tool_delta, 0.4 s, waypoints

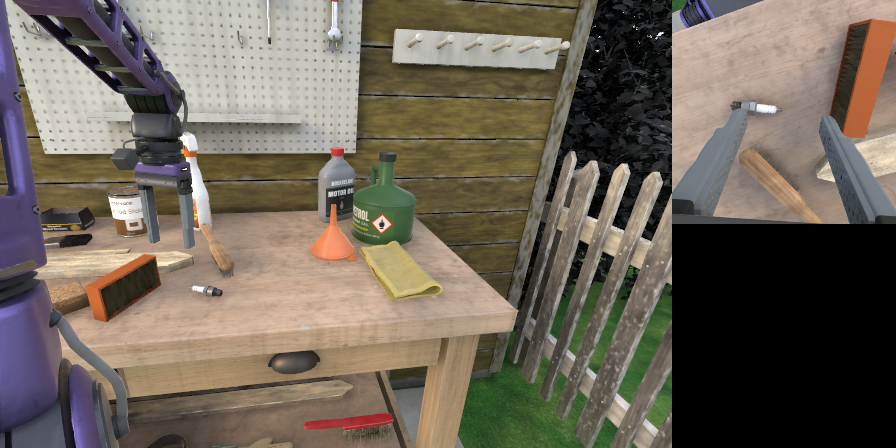R -290 249 550, -2 100 -5, -97 -1 24, 62. Camera 379, 1 36 93, 100 -2 0

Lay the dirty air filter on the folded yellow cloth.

R524582520500494503500
